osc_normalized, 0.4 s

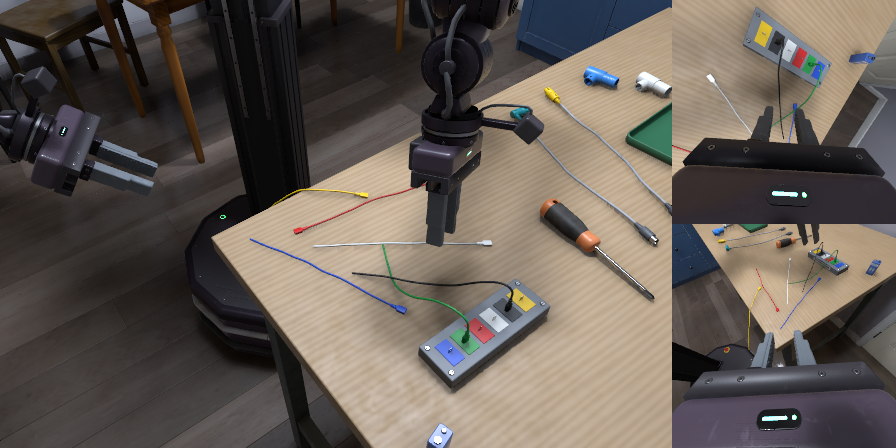R 500 84 159, -26 77 -58, 95 32 0, 28. L 474 476 112, 33 4 -94, 90 -32 30, 31. Camera 951 473 605, -67 -19 -72, -23 97 -4

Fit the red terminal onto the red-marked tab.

[0.000, 0.000, 0.000, 0.000, 0.000, 0.000, 0.50, -0.145, -0.451, -0.092, -0.533, -0.054, 0.436, 0.44]
